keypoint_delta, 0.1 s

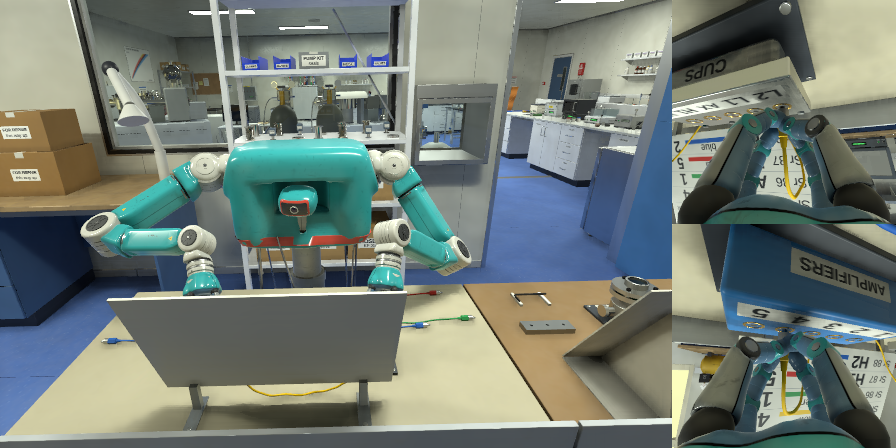R -298 498 662, 23 70 -68, 86 -47 -20, 3, tips 0 -2 119, 6 0 122, 0 14 121, -14 0 121. L 88 498 667, -18 75 -63, 86 43 26, 2, tips 0 1 120, 6 0 123, 0 -15 121, -13 0 121. Base. Camera 582, -1 36 93, 100 2 0

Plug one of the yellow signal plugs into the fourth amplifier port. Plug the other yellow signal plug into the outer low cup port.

R500512498504501503496506504t500523479i463500460m500464468r536500468 L500512498496502503504506505t500475477i462500459m500536469r534500469 B500500500
